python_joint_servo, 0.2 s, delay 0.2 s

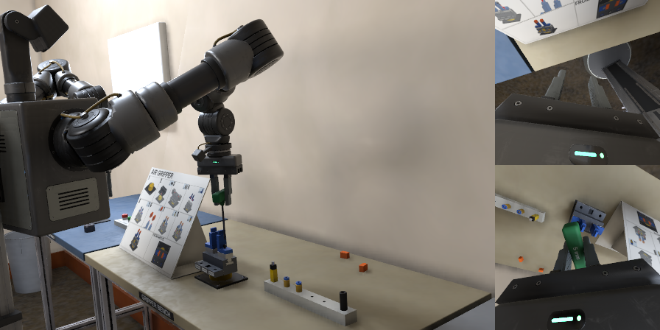R joints 121 30 -120 122 -65 16 -20, 452 -217 224, 0 0 -100, -33 94 0, 21. L joints 120 27 -110 139 -66 13 155, 370 183 227, 0 0 -100, -71 -70 0, 44. Torso joints 764. Base. Camera -523 -1140 500, 76 64 -14, 64 -77 -7
right.servo_j([2.120, 0.521, -2.094, 2.136, -1.128, 0.280, -0.357])
right.gripper.move(0.021)
left.servo_j([2.091, 0.473, -1.918, 2.430, -1.159, 0.231, 2.706])
left.gripper.move(0.044)
torso.move(0.764)
base.move(0.000, 0.000, 0.000)

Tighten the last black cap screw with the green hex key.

right.servo_j([2.132, 0.514, -2.115, 2.142, -1.107, 0.279, -0.719])
right.gripper.move(0.000)
